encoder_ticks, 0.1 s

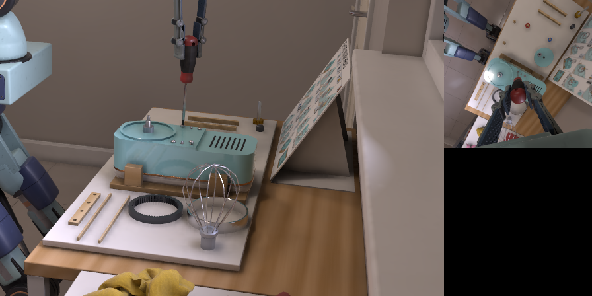R joints -13 15 -22 105 7 61 36, 468 -44 1024, 0 1 -100, 74 67 0, 31. Torso joints 329. Base. Camera 685 -1514 1366, -8 93 -35, 99 11 6
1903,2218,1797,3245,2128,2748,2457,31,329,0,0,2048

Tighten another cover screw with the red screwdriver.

1883,2218,1776,3254,2129,2739,2597,22,328,0,0,2048
